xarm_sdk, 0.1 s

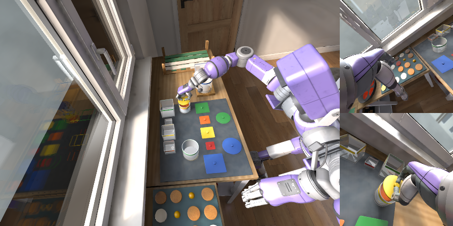R 606 -375 102, 4 -1 -100, 99 -17 4, 4, tips 17 33 106, 19 60 108, 6 45 63, -10 42 56. L 407 271 338, 0 0 -100, -100 0 0, 96, tips 15 12 123, 21 -106 124, 4 -106 125, -13 -107 122. Base. Camera 626 380 915, 8 -63 -77, -99 5 -13
right.set_servo_cartesian([606.3, -375.4, 102.3, 177.9, 0.1, 80.3])
right.set_gripper_position(32)
right.move_thumb(17.5, 33.4, 105.8)
right.move_index(18.8, 59.5, 107.8)
right.move_middle(6.2, 44.6, 63.3)
right.move_ring(-10.0, 42.4, 56.2)
left.set_servo_cartesian([406.5, 271.2, 338.3, 180.0, 0.0, -89.9])
left.set_gripper_position(850)
left.move_thumb(15.1, 12.0, 123.1)
left.move_index(21.1, -105.7, 124.2)
left.move_middle(4.0, -106.2, 125.3)
left.move_ring(-12.5, -106.9, 121.5)
base.move(0.0, 0.0, 0.0)

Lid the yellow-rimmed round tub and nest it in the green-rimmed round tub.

right.set_servo_cartesian([605.4, -375.4, 96.3, 177.6, -0.5, 80.3])
right.set_gripper_position(0)
right.move_thumb(18.2, 37.8, 103.7)
right.move_index(19.6, 53.7, 104.9)
right.move_middle(6.2, 44.1, 63.4)
right.move_ring(-10.0, 42.0, 56.5)
left.set_servo_cartesian([406.7, 271.0, 338.3, 180.0, 0.0, -89.9])
base.move(0.1, 0.1, 0.0)
